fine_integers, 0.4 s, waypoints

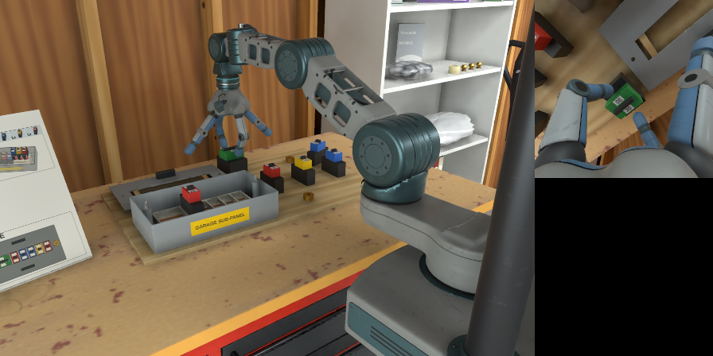R 752 20 81, 1 0 -100, 100 -1 1, 54, tips 0 -37 158, 124 0 138, 0 36 157, -124 0 138. Base. Camera -246 622 476, 75 -54 -39, -59 -81 -1
75192,1986,8077,22314,22014,51,5406,0,-3657,15758,12396,0,13820,0,3650,15727,-12393,0,13823,0,0,0

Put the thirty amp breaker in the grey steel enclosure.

75204,1847,7197,22352,22038,-5,5381,0,-3663,15755,12383,0,13801,0,3655,15726,-12380,0,13803,-1,0,-4
